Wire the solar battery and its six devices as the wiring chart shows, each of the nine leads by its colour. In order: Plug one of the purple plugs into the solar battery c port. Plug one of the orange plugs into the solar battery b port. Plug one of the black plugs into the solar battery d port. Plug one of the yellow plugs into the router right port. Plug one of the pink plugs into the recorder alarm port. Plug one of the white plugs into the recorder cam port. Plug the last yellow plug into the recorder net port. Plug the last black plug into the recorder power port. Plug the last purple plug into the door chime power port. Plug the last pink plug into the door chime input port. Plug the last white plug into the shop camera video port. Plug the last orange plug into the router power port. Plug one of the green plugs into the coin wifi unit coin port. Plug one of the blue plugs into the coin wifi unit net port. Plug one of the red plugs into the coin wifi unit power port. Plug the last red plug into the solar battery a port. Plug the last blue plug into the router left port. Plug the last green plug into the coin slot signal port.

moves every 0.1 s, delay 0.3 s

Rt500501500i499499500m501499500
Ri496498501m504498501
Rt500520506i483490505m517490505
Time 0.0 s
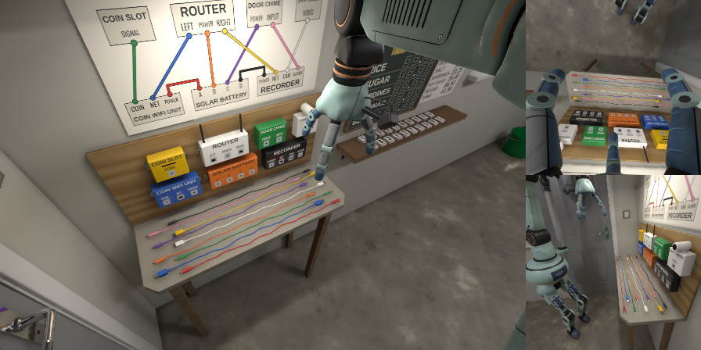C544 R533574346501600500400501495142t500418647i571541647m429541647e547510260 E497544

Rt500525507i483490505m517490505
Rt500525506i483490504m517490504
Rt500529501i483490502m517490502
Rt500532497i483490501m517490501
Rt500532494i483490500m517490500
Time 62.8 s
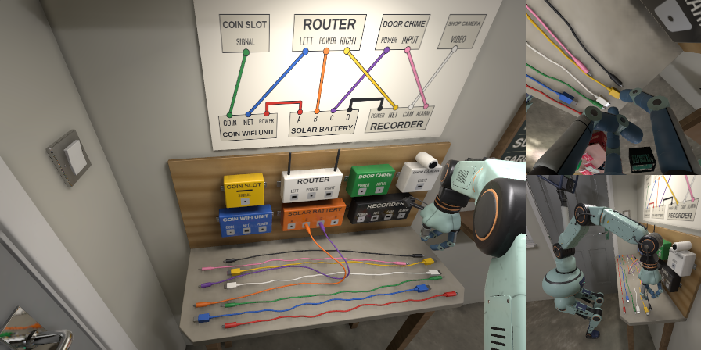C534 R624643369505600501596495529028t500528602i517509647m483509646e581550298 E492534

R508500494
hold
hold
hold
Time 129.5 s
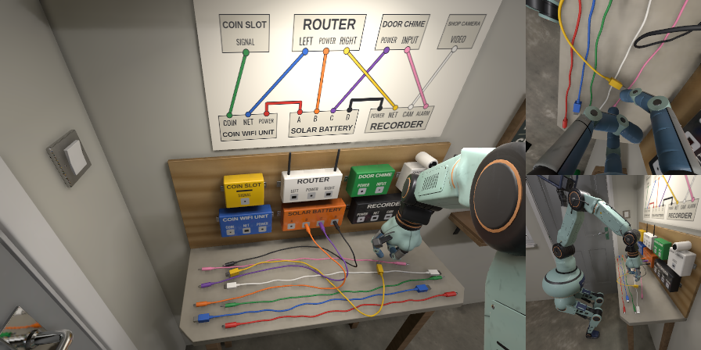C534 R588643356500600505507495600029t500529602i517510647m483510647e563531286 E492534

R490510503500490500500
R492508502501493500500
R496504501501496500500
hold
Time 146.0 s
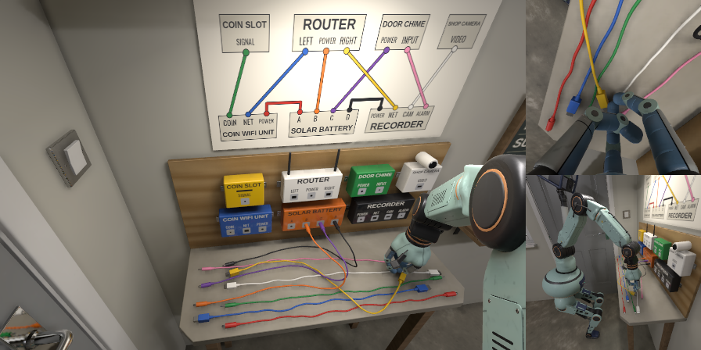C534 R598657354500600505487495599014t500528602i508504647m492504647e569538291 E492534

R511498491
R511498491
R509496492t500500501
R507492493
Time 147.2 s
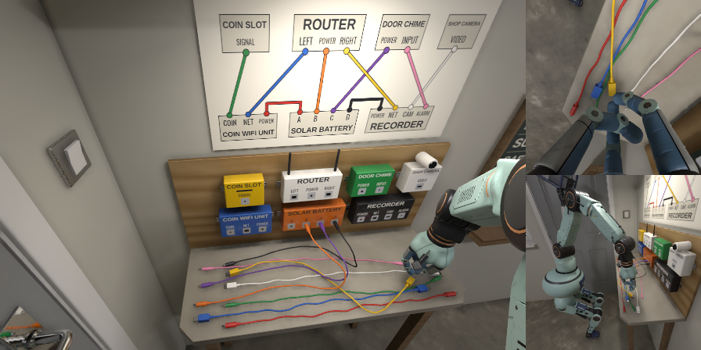C534 R605648348500600506487494599014t500528601i508504647m493504647e571532285 E492534

Rt500500501i507504500m493504500
hold
Rt500500502i507504500m493504500
Ri505503500m495503500
hold
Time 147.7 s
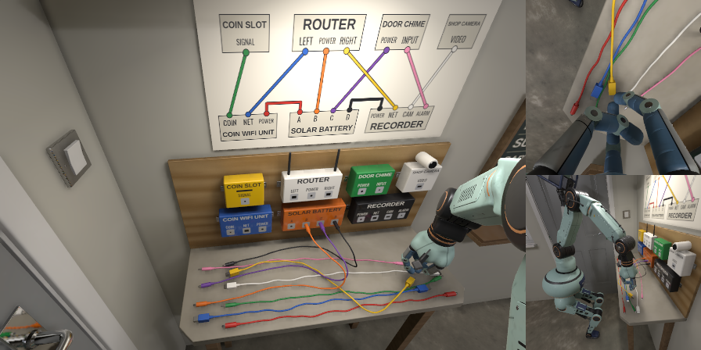C534 R605647348500600505487495599018t500528601i510506647m490506647e571532285 E492534

Rt500500498
hold
hold
hold
hold
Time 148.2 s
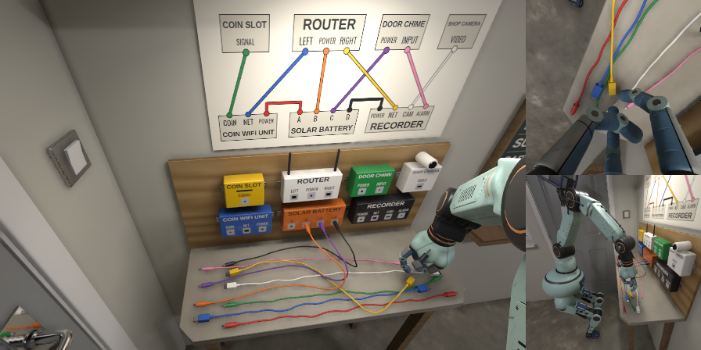C534 R605647348500600505487495599028t500528601i516509647m484509647e571532285 E492534

R500500500500503500500t500500501
R501499499500507500500
R501498498500511500500t500500502
R501497498500514500500
R501496498500516500500
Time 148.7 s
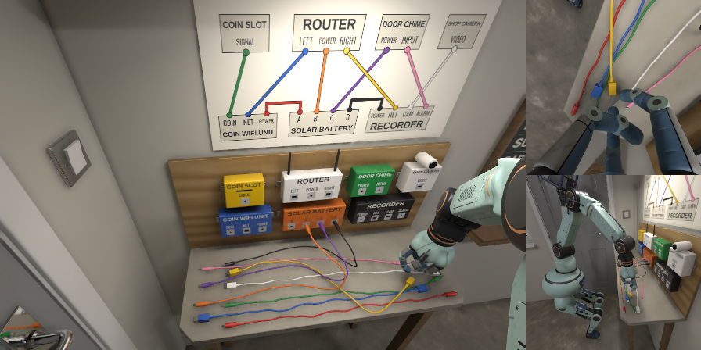C534 R605647348500600505490495599028t500528601i517509647m483509647e571532285 E492534

R501496498500518501500
R501497497500518501500
R502497497500517500500
R502496498500517500500
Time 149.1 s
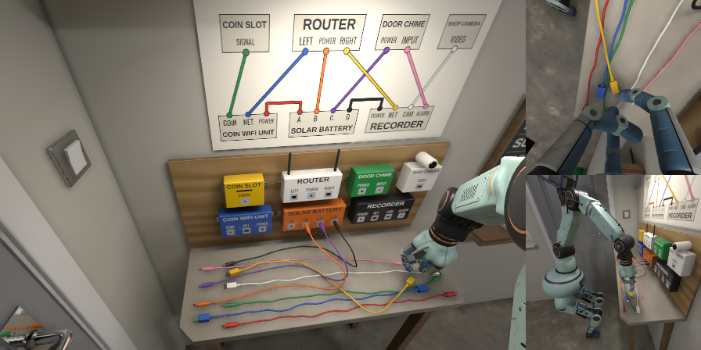C534 R606646347501600506512494599028t500528602i517509647m483509647e570531284 E492534

R501496498499518500500
R501497498499517500500
R501497498500515500500
R501497498500512500500
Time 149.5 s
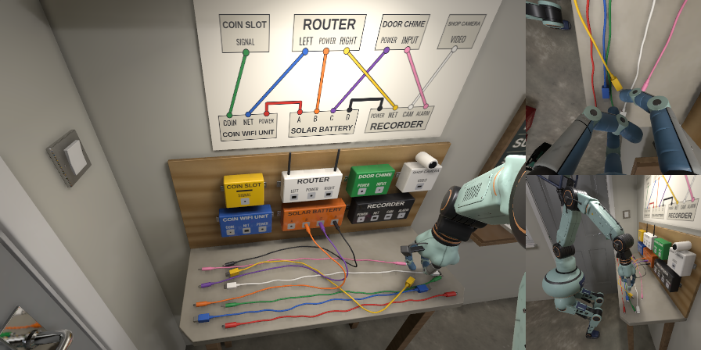C534 R606644346502600505538495592028t500528602i517509647m483509647e570530283 E492534

R501498498500509500500
hold
R500500500
R500500500500500500500
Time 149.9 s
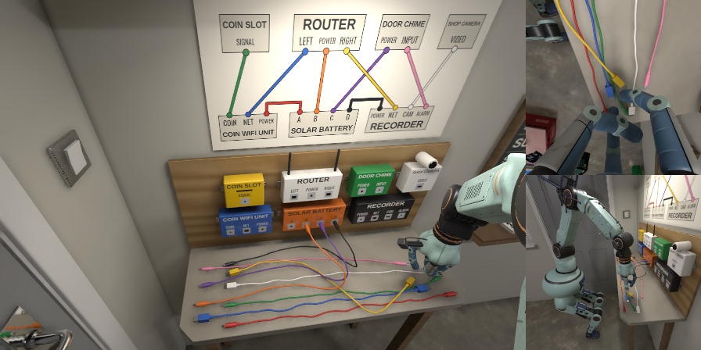C534 R607643345503600504557495582028t500528602i517509647m483509647e569530282 E492534

hold
R499501500500501500500
R495504499500503500500
R491508497500505500500
R486513495500508500500
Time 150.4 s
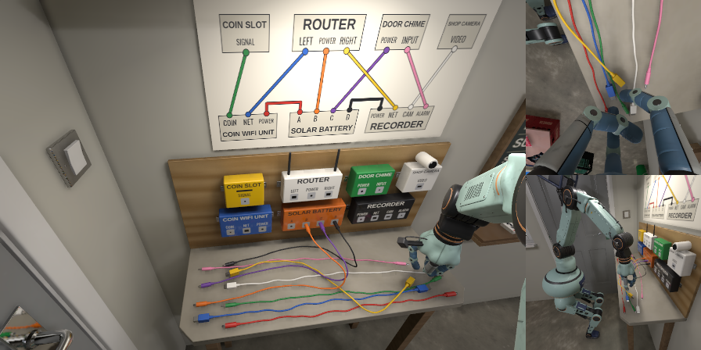C534 R607643345503600504559495581028t500528602i517509647m483509647e569529282 E492534

R483517494500511500500
R482519493500512500500
R482519493500511500500
R486518495500508500500
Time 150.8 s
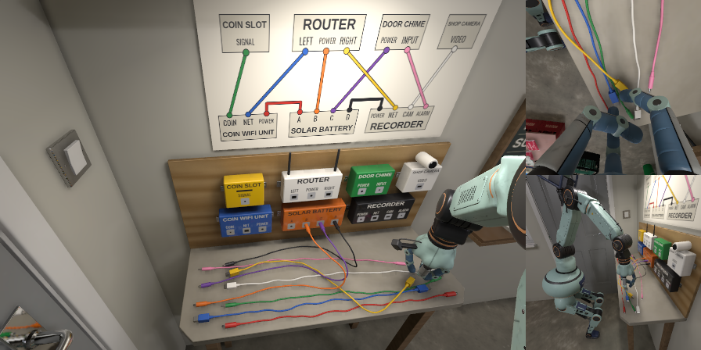C534 R603647344503600504565495576028t500528602i517509647m483509647e568530282 E492534

R491518498500506500500
R498516500
R503512502
R509506506
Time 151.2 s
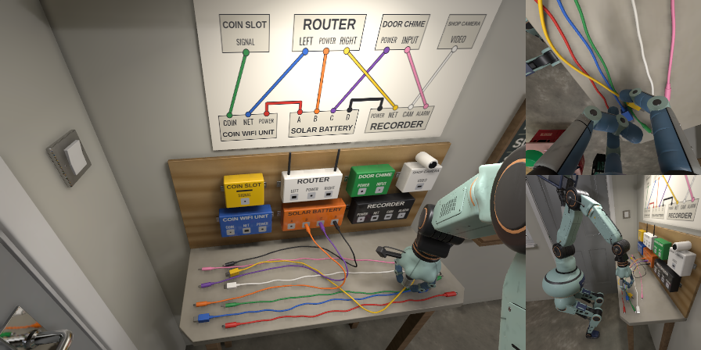C534 R596655341504600503576495565028t500528602i517509647m483509647e566531284 E492534

R513503509
R512502508
R509502506
Rm500502500
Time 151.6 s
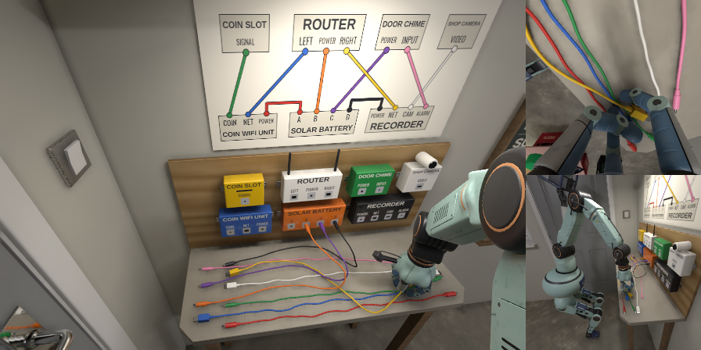C534 R597660342504600503578495563028t500528602i517509647m484509647e568534288 E492534

Ri500502501m499503501
Ri501503501m498504501
Ri501505502m497505502
Ri502506502
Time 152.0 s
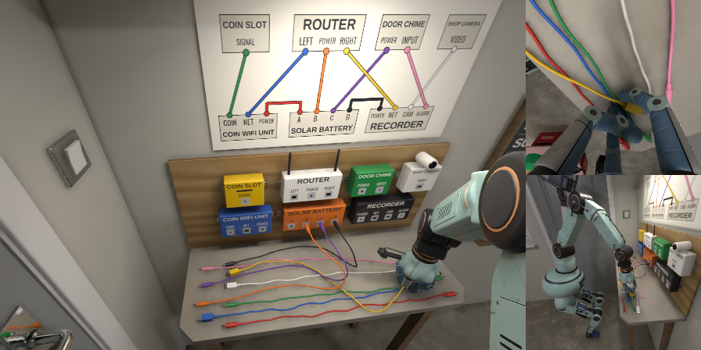C534 R601661345504600503578495563027t500528602i516508646m484508646e570536289 E492534

Rm496504503
hold
hold
Ri501496499m500498499
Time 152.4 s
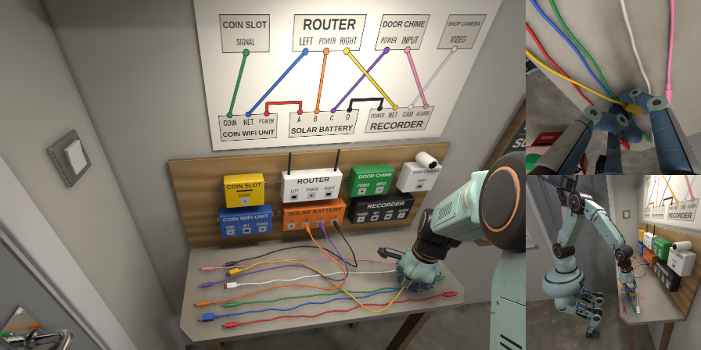C534 R601660345504600503578495563028t500528602i516510647m484511647e570536289 E492534

Ri501493499m499497499
R501501500i502492498m499496498
R501499500i501494499
R500497500i500499500m499500500
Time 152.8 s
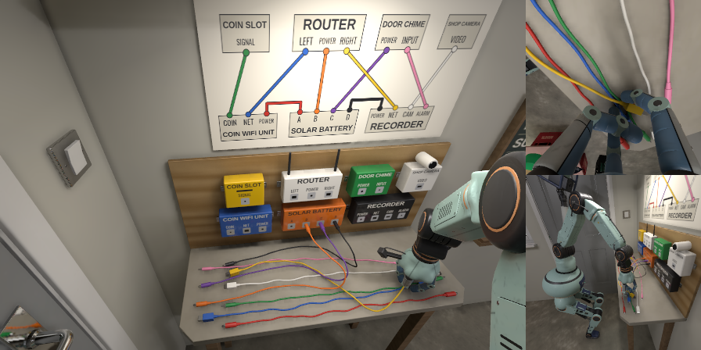C534 R601660345504600503578495563028t500528602i516510647m484510647e570536289 E492534

R500498500i499504501m500502501
Ri499505501
Rm501502501
hold
